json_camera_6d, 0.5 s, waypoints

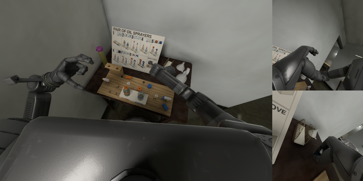R 267 -127 755, 32 38 87, 80 -59 -3, 0, tips 15 36 124, 17 52 126, 6 44 64, -10 41 56, -22 42 51. L -188 -58 333, 93 34 -16, -33 94 10, 87, tips 15 4 124, 23 -97 126, 7 -98 126, -10 -40 66, -21 -39 59. Base. Head 4 64. Camera 1427, 0 -44 -90
{"right": {"position": [0.267, -0.127, 0.755], "rotation": [-0.501, -0.707, 0.498, 0.804, -0.594, -0.034], "gripper": 0.000, "thumb": [0.015, 0.036, 0.124], "index": [0.017, 0.052, 0.126], "middle": [0.006, 0.044, 0.064], "ring": [-0.010, 0.041, 0.056], "little": [-0.022, 0.042, 0.051]}, "left": {"position": [-0.188, -0.058, 0.333], "rotation": [-0.184, 0.036, -0.982, -0.331, 0.939, 0.096], "gripper": 0.087, "thumb": [0.015, 0.004, 0.124], "index": [0.023, -0.097, 0.126], "middle": [0.007, -0.098, 0.126], "ring": [-0.010, -0.040, 0.066], "little": [-0.021, -0.039, 0.059]}, "base": [0.000, 0.000, 0.000], "head": [0.065, 1.110]}

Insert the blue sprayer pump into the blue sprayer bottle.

{"right": {"position": [0.227, -0.114, 0.715], "rotation": [-0.618, -0.725, 0.305, 0.781, -0.610, 0.132], "gripper": 0.001, "thumb": [0.016, 0.047, 0.120], "index": [0.019, 0.041, 0.122], "middle": [0.006, 0.045, 0.064], "ring": [-0.010, 0.043, 0.055], "little": [-0.021, 0.041, 0.053]}, "left": {"position": [-0.188, -0.058, 0.333], "rotation": [-0.190, 0.039, -0.981, -0.326, 0.940, 0.101], "gripper": 0.087, "thumb": [0.015, 0.004, 0.124], "index": [0.023, -0.098, 0.125], "middle": [0.007, -0.098, 0.126], "ring": [-0.010, -0.040, 0.066], "little": [-0.022, -0.039, 0.059]}, "base": [0.000, 0.000, 0.000], "head": [0.064, 1.110]}
